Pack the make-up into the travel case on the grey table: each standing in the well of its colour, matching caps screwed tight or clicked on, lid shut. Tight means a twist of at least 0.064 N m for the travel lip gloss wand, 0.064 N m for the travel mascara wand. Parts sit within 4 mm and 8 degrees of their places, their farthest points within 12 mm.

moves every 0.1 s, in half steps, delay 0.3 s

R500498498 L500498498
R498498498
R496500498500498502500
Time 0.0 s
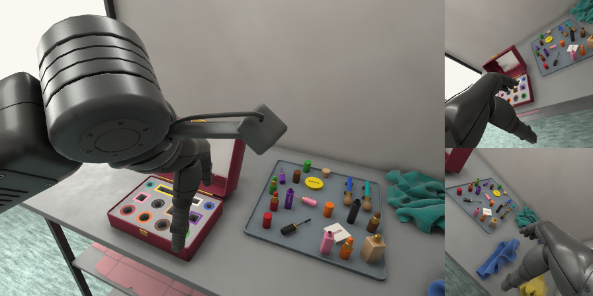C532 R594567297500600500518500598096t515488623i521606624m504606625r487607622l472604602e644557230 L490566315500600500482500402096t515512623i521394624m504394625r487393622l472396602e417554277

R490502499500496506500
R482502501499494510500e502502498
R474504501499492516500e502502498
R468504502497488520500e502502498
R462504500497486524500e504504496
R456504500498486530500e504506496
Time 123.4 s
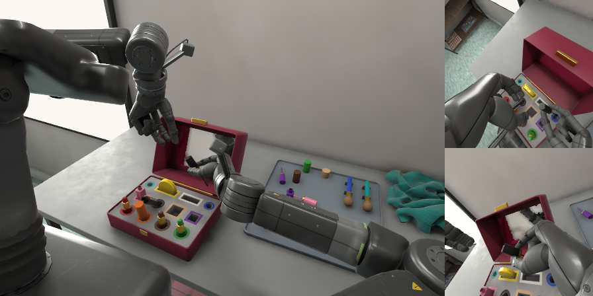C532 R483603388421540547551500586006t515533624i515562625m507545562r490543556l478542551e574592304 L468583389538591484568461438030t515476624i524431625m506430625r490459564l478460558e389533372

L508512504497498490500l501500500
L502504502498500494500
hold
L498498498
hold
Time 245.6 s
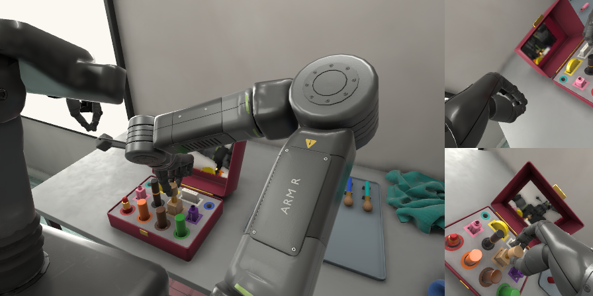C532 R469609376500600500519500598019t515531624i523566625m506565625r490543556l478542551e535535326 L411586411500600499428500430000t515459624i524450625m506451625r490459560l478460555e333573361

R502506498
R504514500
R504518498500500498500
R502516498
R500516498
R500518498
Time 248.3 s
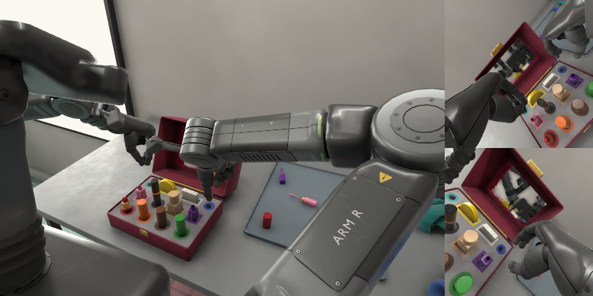C532 R496611375501600500519500598034t515522625i523571625m506572626r490540564l478539558e555540313 L453598386500600500433500426000t515459624i524450625m506451625r490459560l478460555e357565378

R590530493e547544439 L539534474
R574526496e535536450 L517534487
R560520497500500500500 L504526494
R544514498 L496514498
R530510496
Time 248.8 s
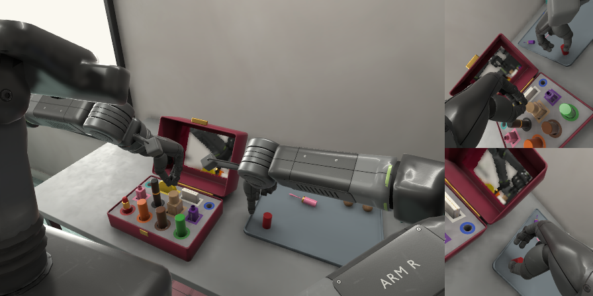C532 R520620374500600500519500598034t515522625i523571625m506572626r490540566l479539559e571552297 L469605376500600500434500425000t515459624i524450625m506451625r490459560l478460555e377562385

R514504497 L498498500
hold
hold
hold
hold
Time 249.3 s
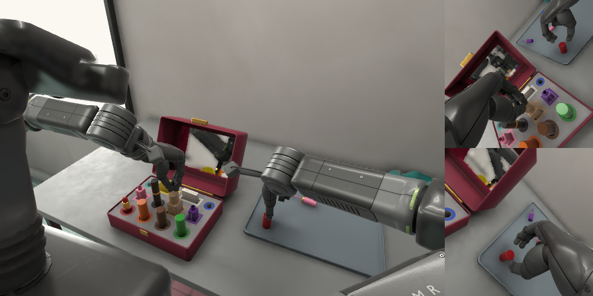C532 R529623373500600500519500598034t515522625i523571625m506572626r490540566l479539559e575558290 L469608376500600500434500425000t515459624i524450625m506451625r490459560l478460555e378564386

hold
R494496500 L496498500
L496498500500498500500
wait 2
R498508498 L496506498
R498518498 L496514496
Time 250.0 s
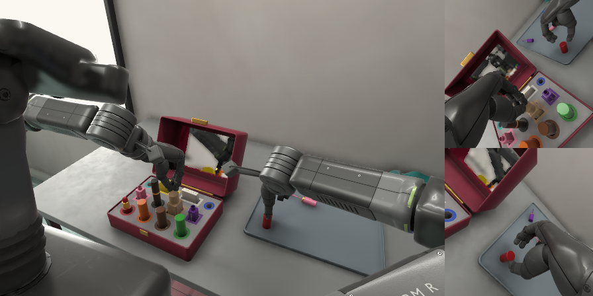C532 R529623374500600500519500598034t515522625i523571625m506572626r490540566l479539559e575557290 L469608376500600500434500425000t515459624i524450625m506451625r490459560l478460555e378564386

R498528498 L496518496
R498528498 L498516498
R498526498 L498514498
R498518498 L498516498
L496522500t501493498i499503499m500503499
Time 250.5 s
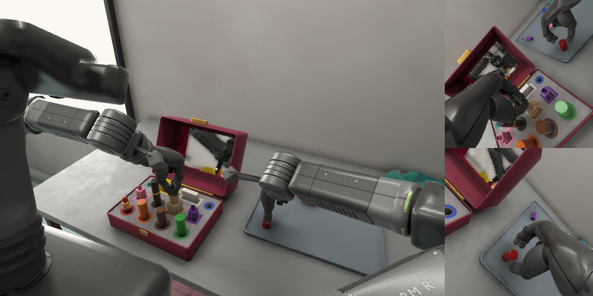C532 R529628374500600500519500598034t515522625i523571625m506572626r490540566l479539559e575559291 L469611376500600500434500425000t515459624i524450625m506451625r490459560l478460555e378565386

L496524500t501489496i499504498m500504498r500499499l500499499
L496526500r500499498l501499498
Lr500499497
Ll500499498
hold
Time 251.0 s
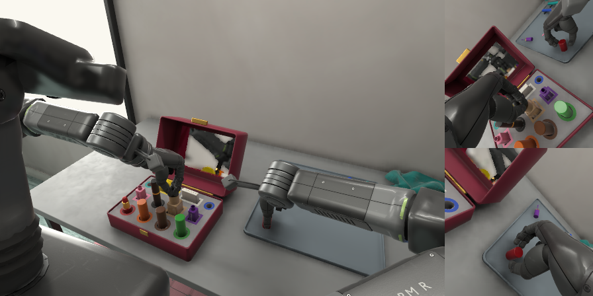C532 R528631373500600500519500598034t515522625i523571625m506572626r490540566l479539559e576561293 L469612376501600500434501425000t515459624i524451625m506452624r490458560l478460554e378567386

R500498502 Lr499499498l500499499
hold
hold
R502500504
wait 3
Rt500506500i500496500m500494500 L496528500
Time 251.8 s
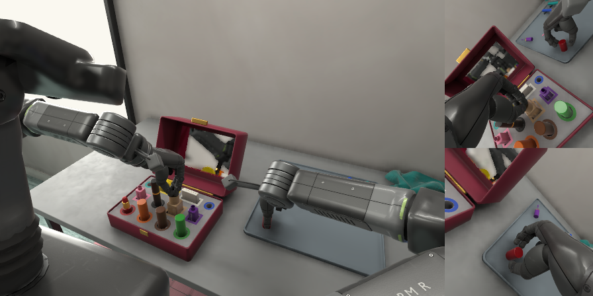C532 R529631373500600500519500598034t515522625i523571625m506572626r490540566l479539559e576561293 L469612376501600500434501425000t515459624i524450625m506452624r490457556l478458551e378567386

R498500502 L496532500
Rt500506500i500496500m500494500 L496534500
Rt500505500i500496500m500494500 L496536500
R500500502t500505500i500496500m500494500
Rt500505500i500495500m500494499
Rt500500499i500495500m500499499
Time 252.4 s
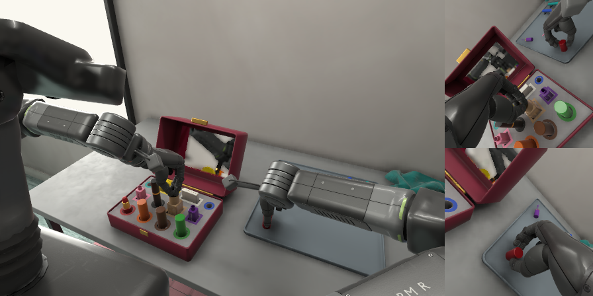C532 R529631374500600500519500598024t515528625i523567625m506566626r490540566l479539559e576561293 L469612376502600500434501425000t515459623i524450625m506452624r489457556l478458551e377567386

Rt500500499i500495500
Rt500505499i500500499m500497499
Rt501510498i500500499m500495498r500500499l500500499
Rt501513497i499499499m500494498r500500497l500500497
Rt501511497i499496499 L496530500
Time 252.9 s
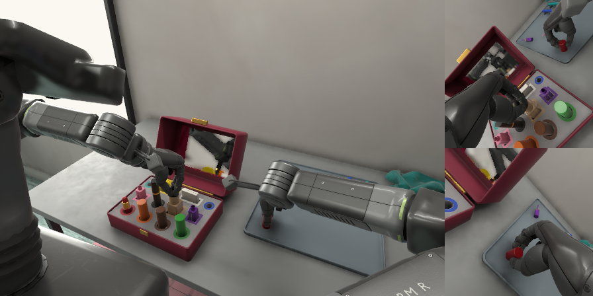C532 R529631373500600500519500598018t515529625i524561626m506562626r490540566l479539559e576562293 L469612376502600500434501425000t515459623i524450625m506452624r489457556l478458551e377567386

Rr500500497l501500497 L496522500
R500490502r500500497l501501498e500488494 L496510500
R500474500l501501498 L496496498
R486456501500498500500t500509498r500500497l500500498 L496480498
R464444500500496500500 L498466498l500500499
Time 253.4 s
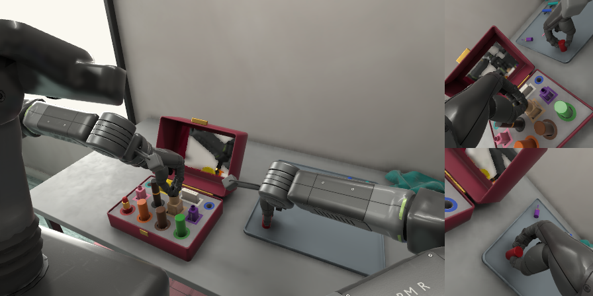C532 R529631374500600500519500598016t516531624i523562625m507562626r490540563l479539556e576562293 L469612376501600500434501424000t515459623i524451625m506452624r489457556l478458551e378567386

R440438499500494500500r500501497l500500498 L488456503
R422438500500494500500e466448538 L473454511500502500500
R412436503500494500500 L449458527
R408434503500492498500r499501499l500501499 L428466542500504500500e414502472
R406436503500492500500 L415470551
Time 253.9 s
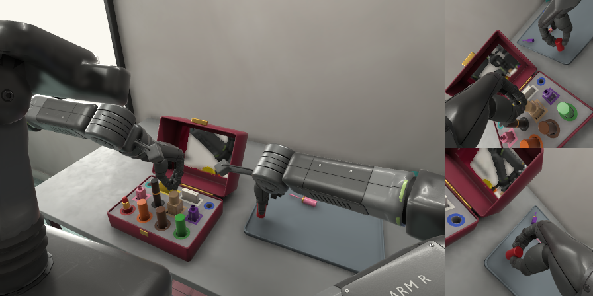C532 R523621374500600500516500599016t516531625i523562625m507562626r491540559l479540553e573555294 L468606377500600500434500425000t515457623i524451625m506451624r490457556l478458551e377564386

R402436503500492500500 L409472553500504500500t500494498i499503499m500502499r500499499
R402444503500492500500t500510497r500501499e438450545 L411472551t500498500i499501500m500501500r500500501l501500501
R398448503500492500500e434452545 L411472553500504500500m500501500r500501502l501501502
R396458501500492502500e430458546 L411472553500504500500r500501503l501501503
R394466502500490502500e426466546 L411472553500504500500m500500499r500501503l501501503
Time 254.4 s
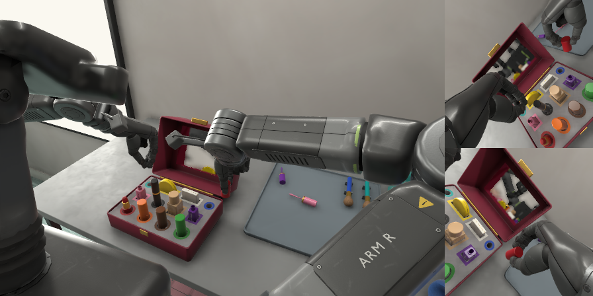C532 R499604375500600500510499600016t516531625i523562625m507562626r490542557l478541552e561541305 L450597387500600500432500426000t515458623i524450625m506451624r490457556l478458550e356565378

R392476502500490500500e420472548 L415472551500504500500
R392486504500492500500e417480550 L418474546
R390492504500492502500e414484547 L428476542500502502500r500500501
R390500502500490502500e412490545 L440480535500502502500m500502500
R394508500500490502500e412496541 L455484526
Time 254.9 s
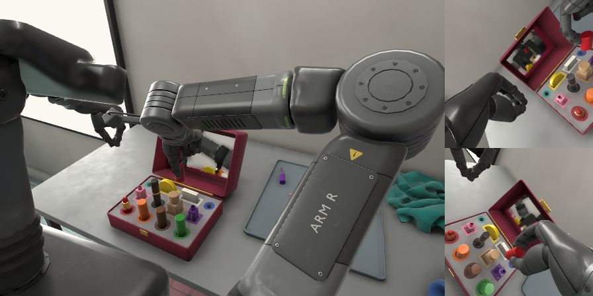C532 R471594376501600500502500600016t515531624i523562625m507562626r490542556l478541552e542531317 L427590401501600499430500429000t515458624i524450625m506450625r490458559l479459554e338571366

R400518501502492502500 L467486518502502500500
R424534500502494502500 L480492509
R460550500
R490554499e488536535
R502544498e506548538 L504498498
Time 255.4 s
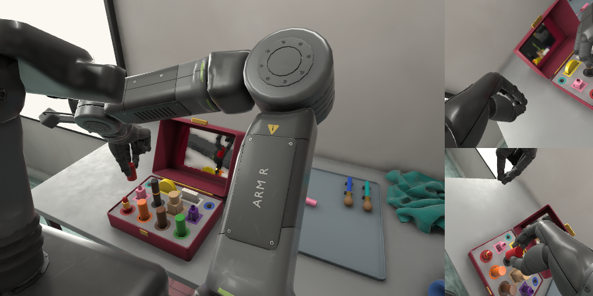C532 R443595377500600500494500600016t515531624i523562625m507562626r490542556l478541552e519528328 L412586410500600500428500430000t515458624i524450625m506450625r490458560l479459554e333573361

R502526496e507538528
hold
hold
Rt499509498
hold
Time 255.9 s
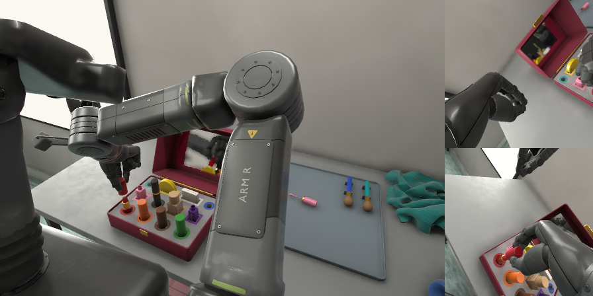C532 R438607377499600500493499600016t515531624i523562625m507562626r490542556l478541552e515536336 L411586411500600500428500430000t515458624i524450625m506450625r490458560l479459554e333573361

hold
Lm500501499
L504498498
R502498496
L504498496
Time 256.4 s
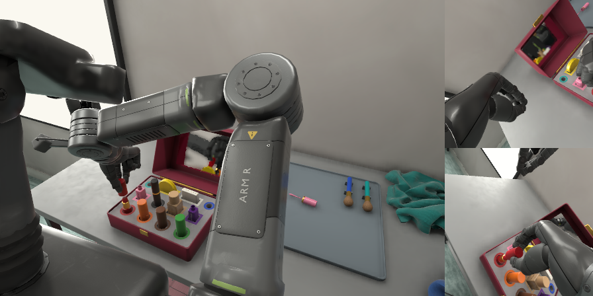C532 R438607377499600501493499600016t515531625i523562625m507562626r490542556l478541552e515537336 L410585411500600500428500430000t515458624i524450625m506450625r490458560l479459554e333573360

R502498496
hold
hold
R502506498498500498500e498510508
R502512500e499520514
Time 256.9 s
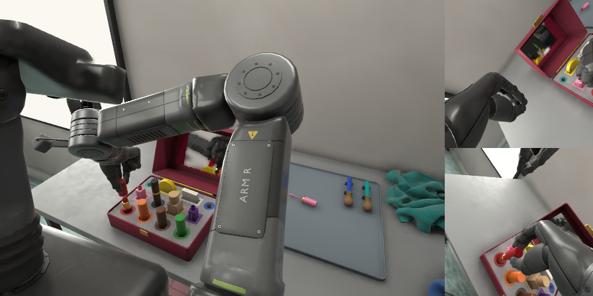C532 R438607377499600501493499600016t515531625i523562625m507562626r490542556l478541552e515537336 L411586411500600500428500430000t515458624i524450625m506450625r490458560l479459554e333573361

R502514500e501524516
R502512498e503526516
R502512496e503526516 L502496498
R500514496e501528516
R502520498t501510497m499494498e503538520
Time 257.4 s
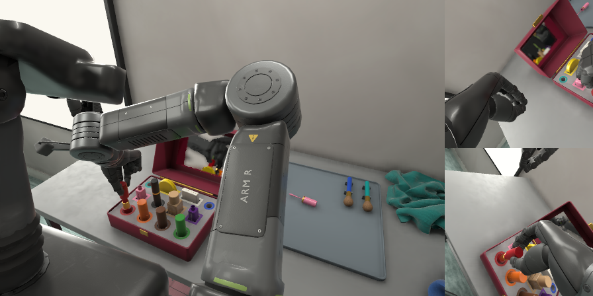C532 R438610377500600500493500600016t515531625i523562625m507562626r490542556l478541552e515540338 L411586411500600500428500430000t515458624i524450625m506450625r490458560l479459554e333573361

R502526498e503548524
R502524498e503542520
R500520498e501532516
R500512496
hold
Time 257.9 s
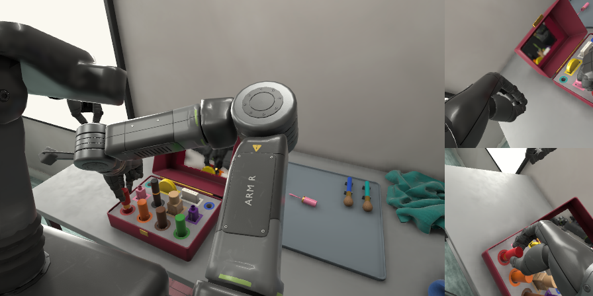C532 R438615377500600499493501600016t515531625i523562625m506562626r490542556l478541552e517548343 L411586411500600500428500430000t515458624i524450625m506450625r490458560l479459554e333573361

R502502496
hold
hold
hold
hold
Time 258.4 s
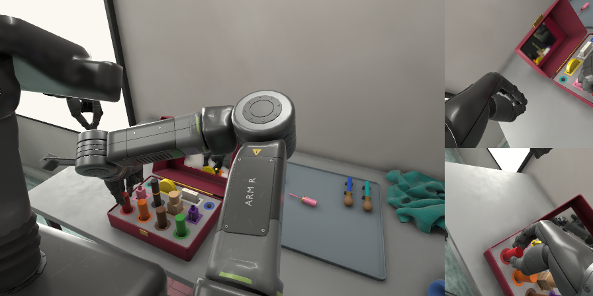C532 R438618377500600500493500600016t515531624i523562625m506562626r490542556l478541552e517552345 L411586411500600500428500430000t515458624i524450625m506450625r490458560l479459554e333572360

hold
R500496498
hold
hold
hold
R502500498t500505499i500498500m500497499e500510504
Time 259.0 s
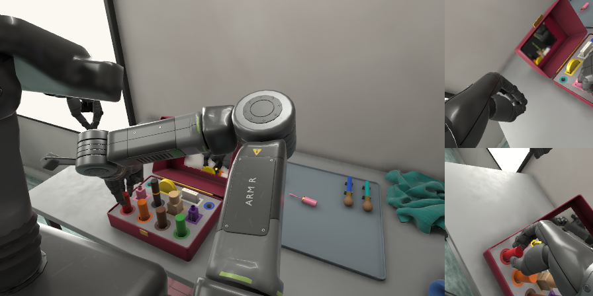C532 R438617377500600500493500600016t515531624i523562625m506562626r490542556l478541552e517552345 L411586411500600500428500430000t515458624i524450625m506450625r490458560l479459554e333572360

Rt501500500i500499500m500499500e500516506
Rt500499500i500501500m500501500
R502496496t500499500i500502500m500502500
R500486496t500498500i500503500m500503500e500510504
R500472498t500497500i500503500m500503500e500506502
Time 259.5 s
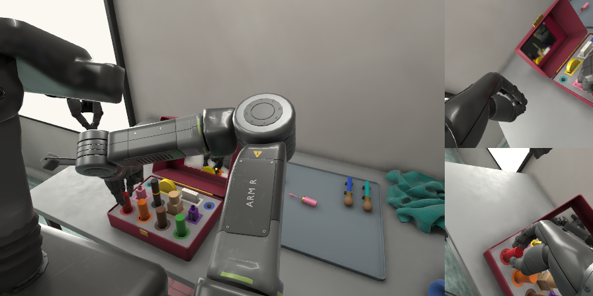C532 R438617377500600500493500600017t515530625i524562625m506562626r490542556l478541552e518554345 L411586411500600500428500430000t515458624i524450625m506450625r490458560l479459554e333573361

R502470498t500494500i500506500m500507500r500499502l500499502e504502500 Lt501498499
R502472498i500504500m500505499r500498506l501497503e502490496
R502484496l500498505
Rt500499500i500501500l500500504
Rr500500502l500500502
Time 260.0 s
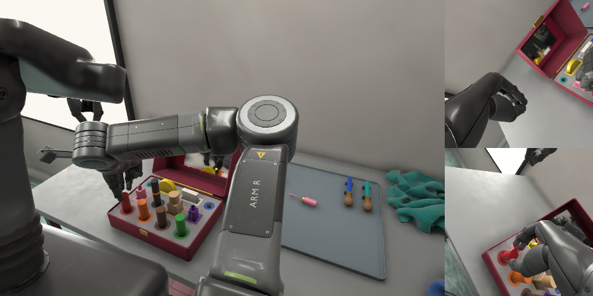C532 R438613377500600500493500600028t515525625i524568625m506568626r490542558l478541553e518555345 L411585411500600500428500430000t515458624i524450625m506450625r490458560l479459554e333573361

Rr500500502l501500502
Rr500500502
Ri500502501m500499500
Rt500492501i499511502m500492496
Rt500479501i496523501m499481479r500500501
Rt500470499i495530498m500475460l500500501
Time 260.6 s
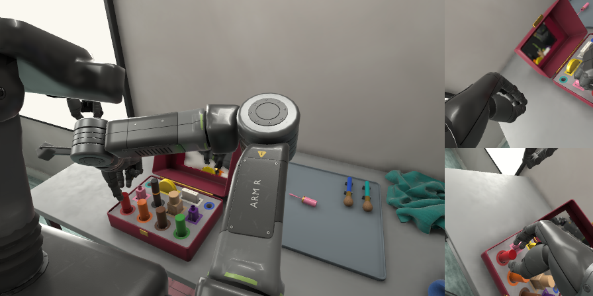C532 R438612377500600500493500600032t515523625i524570625m506570625r490540564l479539558e519554345 L411586411500600500428500430000t516459624i524450625m506450625r490458560l479459554e333573361

Rt500473497i494524496m501484459r500500501
Ri495513497m501496476r500500501l500500501
Rm500499491 Lt500497499
Rm500500495
hold
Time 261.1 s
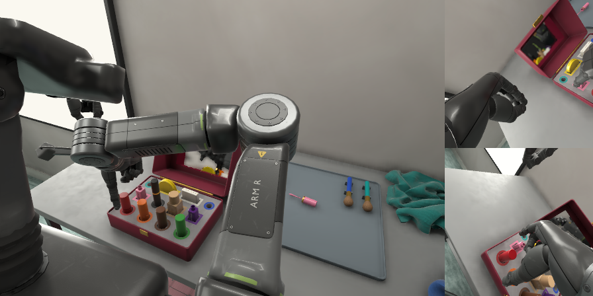C532 R438612377500600500493500600067t515492624i518603624m506544582r490540565l479539559e519554345 L411586411500600500428500430000t516459624i524450625m506450625r490458560l479459554e333573361

hold
R502482498t500510502i499495502 L507502490500506500500
R506464496500502500500t500516502i499489502 L515508479500512500500
R524454491500506500500t500515501i500489502 L524516469500516500500
R547456486500508500500t500510500i500491500 L530520460500520500500
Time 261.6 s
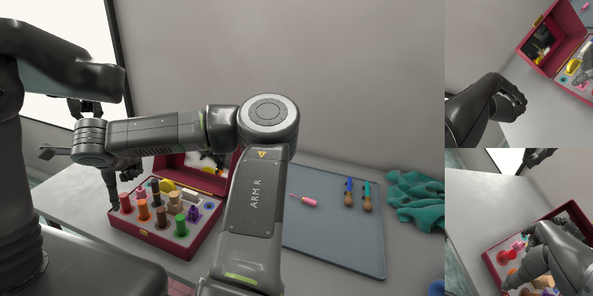C532 R438612377500600500493500600072t515488623i515606624m506544575r490540566l479539559e519554345 L411586411500600500428500431000t515459624i524450625m506450625r490458560l479459554e333573361

R577466478500512500500t500509499 L538526452500526500500
R597474473500518500500t500512500 L543532446500532500500
R607478470500520500500t500512500i500495499e578486454 L545534442500534500500
R609478472500520500500t500511500i500491500 L547536439500536500500
R611484476500520498500t500509500i500490500 L547534437500536500500
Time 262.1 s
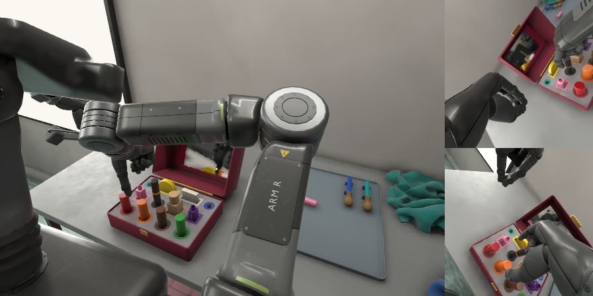C532 R449602374500600500500500600043t515509624i515590626m506544574r490540566l479539559e527550340 L418591401500600500416500445000t515459624i524450625m506450625r490458560l479459554e333574361

R611490484500520498500t500501500i500490500 L545534440500536500500e513502513
R612500494500518500500t500501500i500489500 L543534442500534500500
R612506502500518500500t500502500i500494500 L541532446500532500500
R611514510500516498500t500500499e567526438 L536528454498526500500
R611520516500516498500t500505499i500494499m500500499 L528524462498520500500
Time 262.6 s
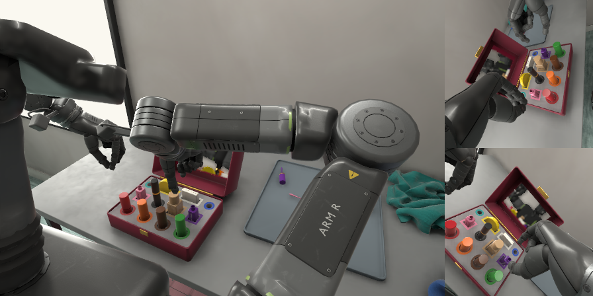C532 R478598369500600500518500598025t515521625i515577626m506544574r490540566l479539559e549549327 L430601386500600500403500474000t515459624i524450625m506450625r490458560l479459554e335576363

R607524522500516500500t500502500i500497500m500499500 L517522477500512498500
R604528529500514500500t500503500i500495499 L507520488500506498500
R602530533500514498500t500499500i499500500m500500501 L502512496500502500500
R600534535500514498500t500499500i500501500
R598536537500512500500i500501500e524532467
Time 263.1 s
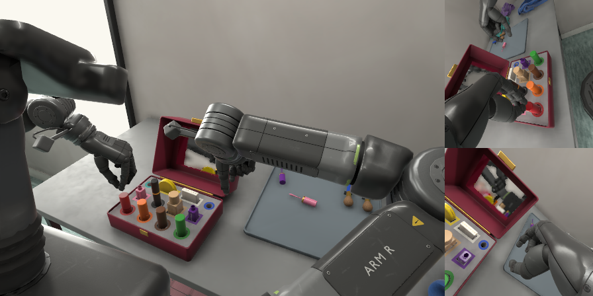C532 R506603373500600500533500595017t515525624i515570626m506543574r490540566l479539559e566558311 L437609377500600500400500493000t515459624i524450625m506450625r490458560l479459554e338578367

R596538539502512500500e521530471
R596538539502512500500e515526477
R594538539502512500500
R594536539502512500500
R588536535502512498500
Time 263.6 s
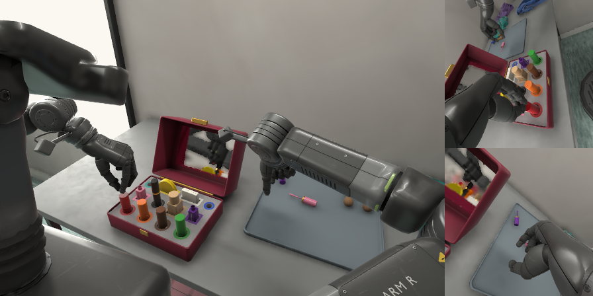C532 R532613383500600500543500590018t515524624i515570625m506543575r490540566l479539559e574567302 L437610377500600500400500493000t515459624i524450625m506450625r490458560l479459554e338579367

R576530532502510498500
R563524527500508500500
R545516518500506500500
R529508511502504498500
R514504505
